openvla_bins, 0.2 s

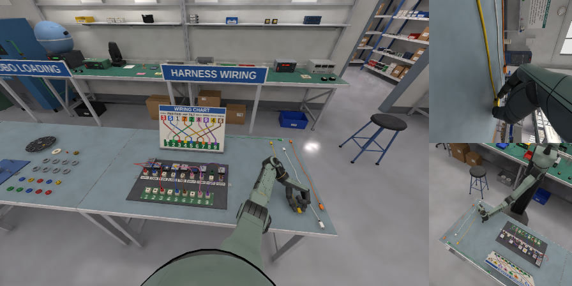R 433 334 772, 5 98 -17, 100 -6 -4, 11, tips 18 35 148, 20 78 150, 8 52 90, -13 48 79. Base. Head -6 42. Camera 1581, 0 -74 -67

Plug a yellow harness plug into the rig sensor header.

128 128 128 128 128 128 12 129 132 128 129 123 128 128 128 128 128 128 128 128 128 128 128 128
